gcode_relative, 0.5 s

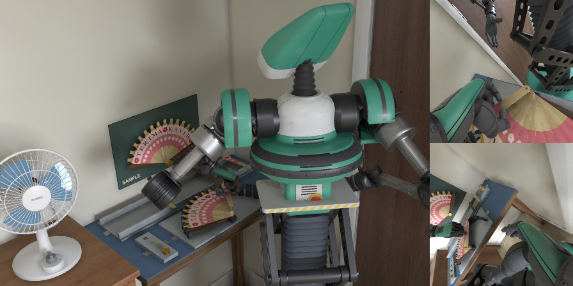R 180 -84 108, -17 96 -23, 85 2 -52, 96, tips 15 -12 123, 21 106 124, 4 106 125, -13 107 122, -28 104 102. L 267 227 66, 0 0 -100, -7 100 0, 9, tips 18 -29 106, 18 -63 108, 7 -43 68, -10 -41 61, -21 -40 55. Base. Camera -1293 283 1015, 91 -1 -42, -4 -100 -6

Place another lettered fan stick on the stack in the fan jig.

T2 G91 G1 X-0.1 Y-0.1 Z-5.0 A0.0 B0.0 C0.0 S6.2
